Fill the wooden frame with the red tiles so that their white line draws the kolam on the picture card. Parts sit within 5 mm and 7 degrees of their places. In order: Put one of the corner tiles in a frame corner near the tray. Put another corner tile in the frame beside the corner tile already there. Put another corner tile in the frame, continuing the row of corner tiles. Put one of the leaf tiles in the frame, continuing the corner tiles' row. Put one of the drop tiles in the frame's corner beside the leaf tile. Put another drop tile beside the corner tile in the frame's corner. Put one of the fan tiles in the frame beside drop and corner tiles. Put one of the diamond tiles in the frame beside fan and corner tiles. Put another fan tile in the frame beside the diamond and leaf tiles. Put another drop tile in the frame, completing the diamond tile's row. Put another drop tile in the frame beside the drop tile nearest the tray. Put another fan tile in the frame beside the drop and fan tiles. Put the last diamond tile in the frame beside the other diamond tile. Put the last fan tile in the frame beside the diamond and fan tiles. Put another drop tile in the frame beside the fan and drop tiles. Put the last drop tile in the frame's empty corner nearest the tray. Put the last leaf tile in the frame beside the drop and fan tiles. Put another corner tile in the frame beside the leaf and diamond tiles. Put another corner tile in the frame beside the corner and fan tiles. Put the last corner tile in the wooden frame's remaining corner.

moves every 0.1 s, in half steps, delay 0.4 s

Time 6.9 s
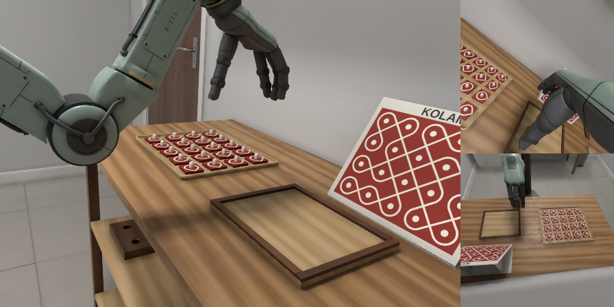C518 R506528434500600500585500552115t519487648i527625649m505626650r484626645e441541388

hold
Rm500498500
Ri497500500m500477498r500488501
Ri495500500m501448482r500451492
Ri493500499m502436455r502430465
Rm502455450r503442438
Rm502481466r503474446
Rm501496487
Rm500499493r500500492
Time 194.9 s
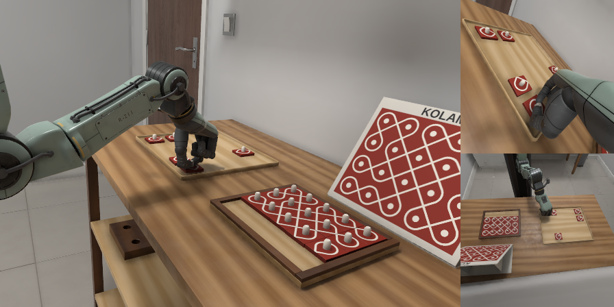C518 R479583464500600500554500584000t523542628i525568630m509552578r487550570e409554379

R537460434500498500500t500502500i500498499r500500501
R545470421t500503499i500497498
R546484414499498501500t501504499i501496498
R546494411t501505498m500501499r500501499
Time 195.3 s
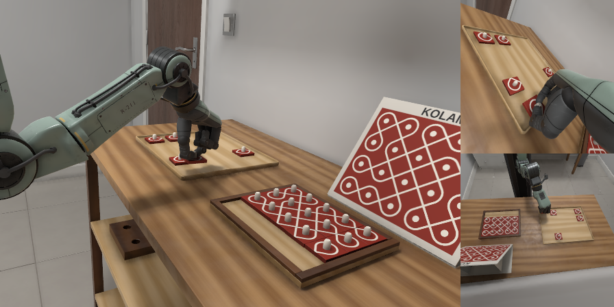C518 R482574459500600500553500585000t523542628i524569630m509554576r486551568e410554380

R548500410i501495498
R548504410
R549508412t501506498i501494497m500500499
R548510413
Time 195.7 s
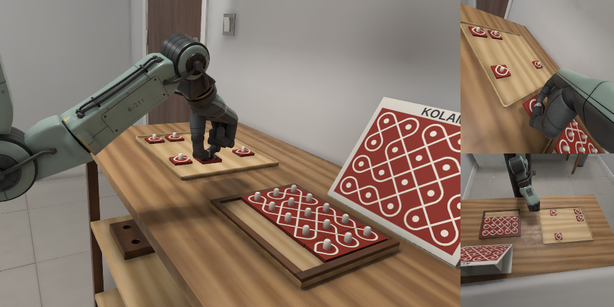C518 R491569442500600501552499586000t523542628i525569630m509553577r487551569e412553379

R542516427
R532520443
R519522464
R509520481499502499500
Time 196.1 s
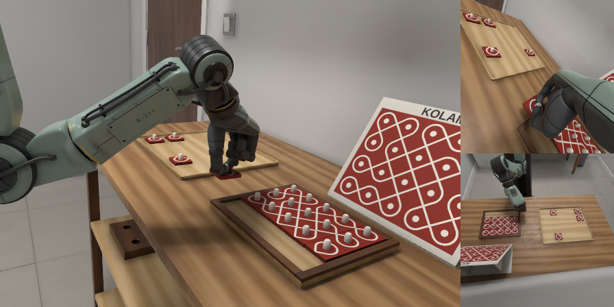C518 R502570422500600501552499586000t523542628i525568630m509554576r487552568e416553377

R505514493t501504499i501495498r500500499
R501506499t500502499i500497498
R500502500i500497499m500499502r500499502
Rm500499503r500499503
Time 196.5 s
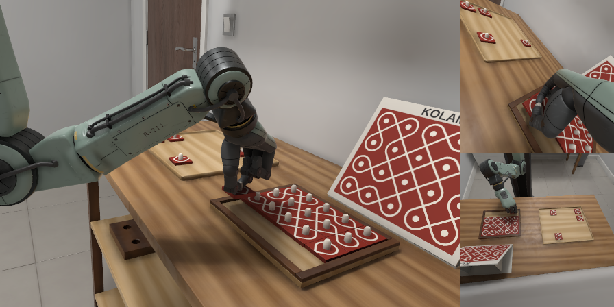C518 R508574411500600501552500586000t523542628i525568630m509554576r487552568e419553376

Rm500499504r500499503
Rr500499502
hold
hold
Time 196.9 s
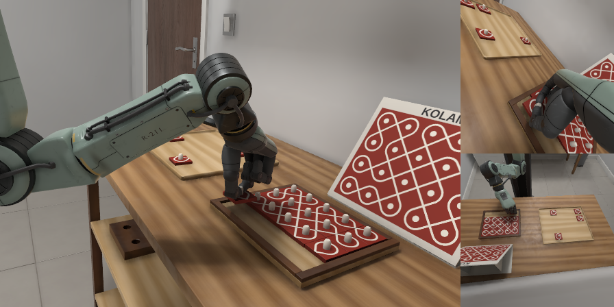C518 R508576411500600500552500585000t522542629i524568631m509553577r487551569e418553375

R497512506503498500500
R495522510504496502500
R497522508503496503500
R500516503501498504500
R501510501
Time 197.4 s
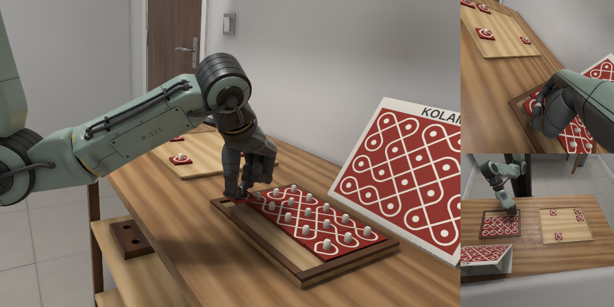C518 R508576411500600500552500585000t522542629i524568631m509553580r487550571e418553375

R504506502501500499500
R501504501503500494500
R497506500502500493500
R496506504503500494500
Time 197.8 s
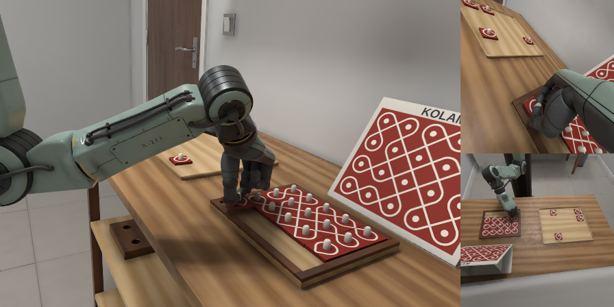C518 R507580412498600502550499586000t522542629i524568631m509553580r487550571e417553375

R495506507
hold
hold
R500502500
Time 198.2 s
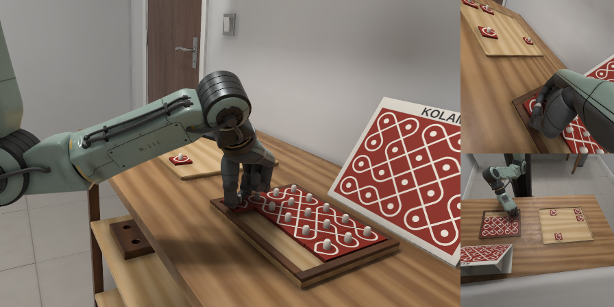C518 R508581412501600503550497586000t522542629i524568631m509553580r487550571e416553375

hold
hold
Rt500502500
Rt500501500i500499500
Rt500499500i500501500
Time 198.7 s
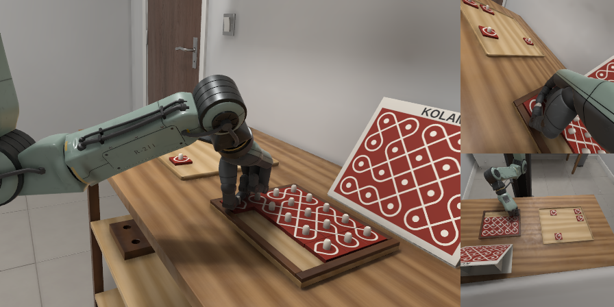C518 R507582413502600505550495586000t522542629i524568631m509553580r487550571e414553375

hold
Rt500499500i500501500
Rt500498500i500501500
Rt500496500i499504500
Rt500496500
Rt500496500i499504500
hold
R500500500
R500492500t500502501m499500510r500498509
R499482501t500501500i500498499m499500509r500498508
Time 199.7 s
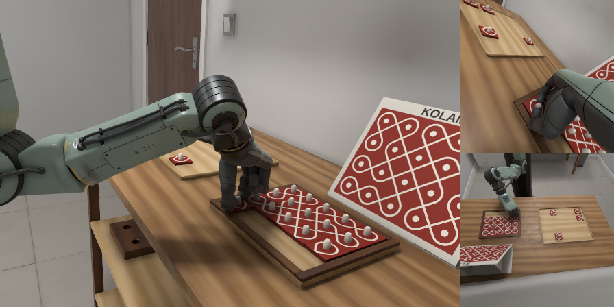C518 R507582413502600505550495586006t522537628i524573630m509553580r487550571e414553375

R500470506t501504499i501496498m500500503r500500503
R501462516497500500500t501505498i501494498m500500496r500500496
R504466543496496501500t500499501i500501501m500500502r500500502
R507474570499494501500t499499501m500500503
R509484592499492501500
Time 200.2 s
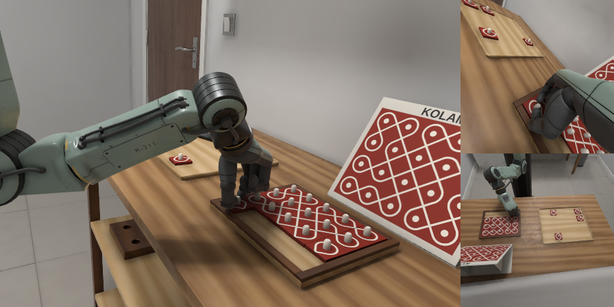C518 R507580413502600505550495586007t522537629i524574630m508552588r487548578e415553375

R507492605499492501500m500500501
R508498609499492501500
R508498609499490501500
R506496611500490500500
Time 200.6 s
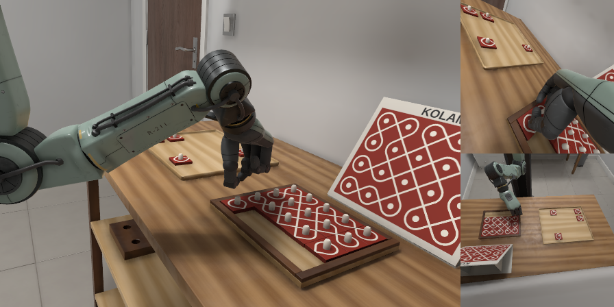C518 R508573422502600503548497588005t522539628i524573630m508552588r487548579e420553377

R508496609500490500500
R508496609500490500500
R508494609503492500500
R508496609503492500500
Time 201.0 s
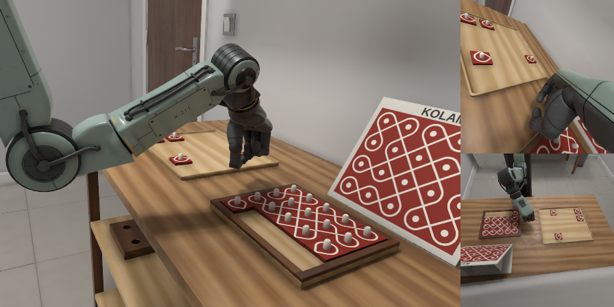C518 R510572446500600500542500591005t522539628i524574630m508552589r487548580e430550385

R509500608501490499500
R511504609503490497500
R508510607504490499500
R507516591503492500500
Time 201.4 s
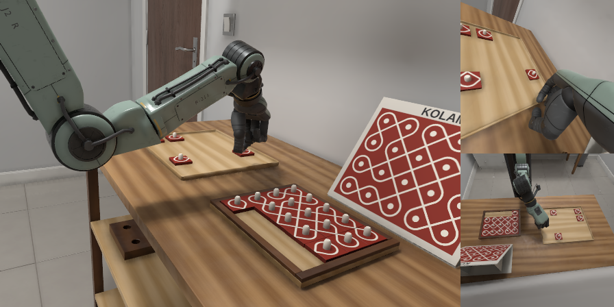C518 R511571470499600499535501594005t522539628i524574630m508552589r487548580e439545397

R507522570501494499500
R504524543503496497500
R503522521
R502514509
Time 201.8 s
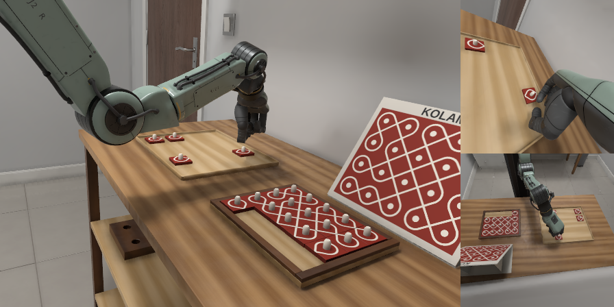C518 R513572494499600499528501596005t522539628i524574631m508552589r487548580e447537410

R501508501
hold
hold
R500500500
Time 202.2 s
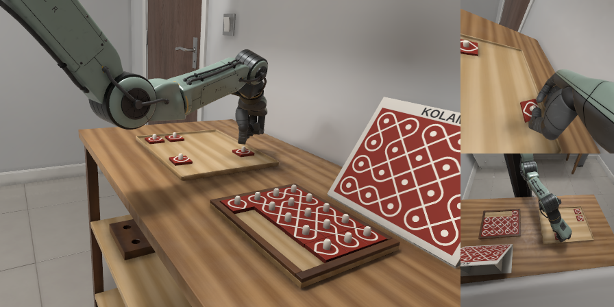C518 R514577505499600499524501597005t522539628i524574631m508552589r487548580e449533417

hold
hold
R500508500
R501516499
R501522499
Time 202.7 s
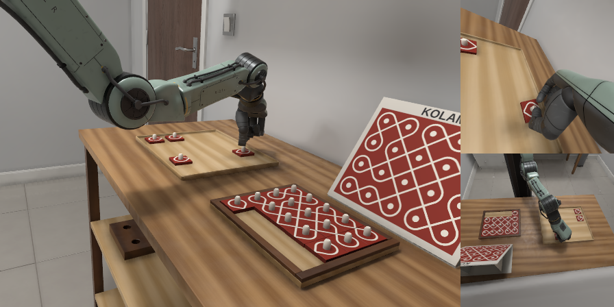C518 R514578505500600500525500597005t522539628i524574631m508552589r487548580e449533417

R501520501
R500516500
R500508500
R500504500
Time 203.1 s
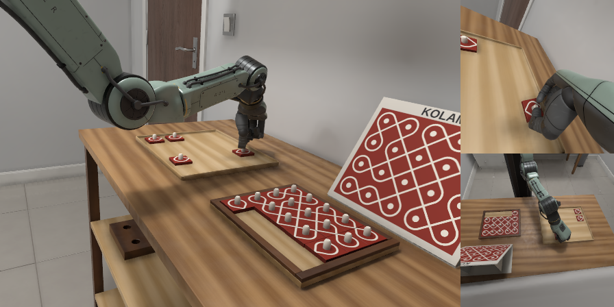C518 R514581505500600500525500597005t522539628i524574631m508552589r487548580e449533416

hold
hold
Rt500504500i500497500
Rt500505500i500495500
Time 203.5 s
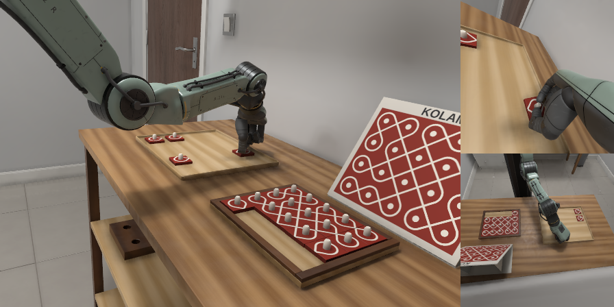C518 R514584505500600500525500597005t522539628i524574631m508552589r487548580e449533416

hold
Rt500498500i500495500
Rt500500499i500499499r500500499
Rt501503498i501497498m500500497r500500497
Rt501507497i501497497m500500496r500500496
Rr500500496
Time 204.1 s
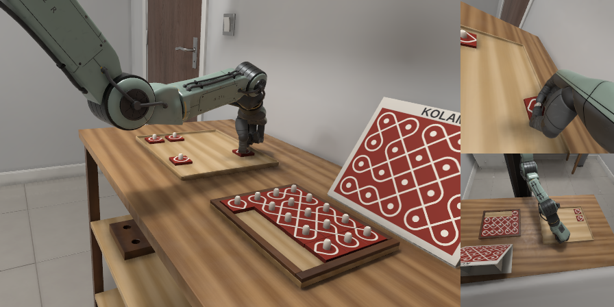C518 R514584505500600500525500597000t522542629i524570631m508552589r487548580e449533416

Ri501496498m500500496r500500496
Rm500500496r500500497
Rm500500496r500500497
Rm500500496r500501497
